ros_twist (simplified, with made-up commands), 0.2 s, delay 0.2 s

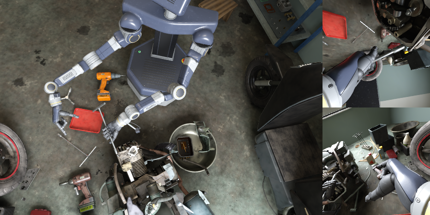R 644 -444 423, 24 78 -58, 95 -32 -3, 71, tips 15 -12 123, 15 104 124, 6 43 75, -10 40 67, -21 39 60. L 702 -244 428, 84 -52 16, 3 33 94, 0, tips 54 -100 78, 23 -47 56, 5 -45 53, -12 -42 47, -29 -42 44. Base. Camera 930 -5 1641, -38 4 -92, -16 98 11

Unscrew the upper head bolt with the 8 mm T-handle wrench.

right_twist: {linear: {x: 0.000, y: 0.000, z: 0.000}, angular: {x: 0.00, y: 0.00, z: 0.00}}
right_gripper: {position: 0.071}
right_thumb: {thumb_x: 0.000, thumb_y: 0.000, thumb_z: 0.000}
right_index: {index_x: 0.000, index_y: 0.000, index_z: 0.000}
right_middle: {middle_x: 0.000, middle_y: 0.000, middle_z: 0.000}
right_ring: {ring_x: 0.000, ring_y: 0.000, ring_z: 0.000}
right_little: {little_x: 0.000, little_y: 0.000, little_z: 0.000}
left_twist: {linear: {x: -0.066, y: -0.045, z: 0.038}, angular: {x: 0.00, y: 0.00, z: 0.00}}
left_gripper: {position: 0.000}
left_thumb: {thumb_x: 0.000, thumb_y: 0.000, thumb_z: 0.000}
left_index: {index_x: 0.000, index_y: 0.000, index_z: 0.000}
left_middle: {middle_x: 0.000, middle_y: 0.000, middle_z: 0.000}
left_ring: {ring_x: 0.000, ring_y: 0.000, ring_z: 0.000}
left_little: {little_x: 0.000, little_y: 0.000, little_z: 0.000}
cmd_vel: {linear: {x: 0.000, y: 0.000}, angular: {z: 0.00}}
